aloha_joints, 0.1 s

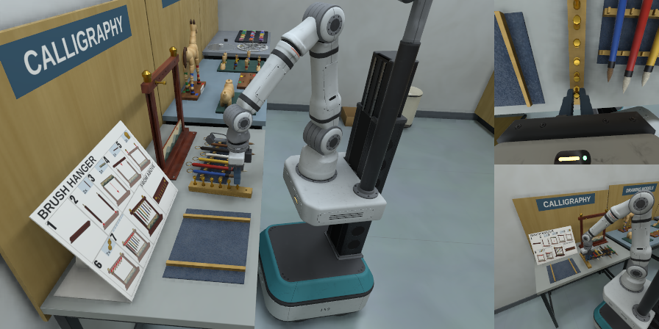R joints -21 6 131 0 43 34, 396 132 65, 0 0 -100, -22 -98 0, 11. Torso joints 328. Base. Camera 507 957 687, -14 -82 -56, -99 16 2
[-0.373, 0.105, 2.281, 0.000, 0.754, 0.597, 0.10, 0.328, 0.000, 0.000, 0.000]

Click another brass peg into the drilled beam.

[-0.388, 0.048, 2.285, 0.020, 0.744, 0.583, 0.00, 0.328, 0.000, 0.000, 0.000]
